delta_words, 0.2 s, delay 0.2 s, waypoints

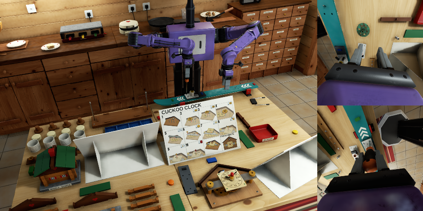R 133 849 1580, -2 100 1, -6 -2 100, 33. L 363 868 1437, 0 100 1, 7 1 -100, 42. Base. Camera 1078, -4 57 82, 100 6 0

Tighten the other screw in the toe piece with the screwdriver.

R up 8 ccw 11 close 32 L right 0 tipleft 1 B500500500
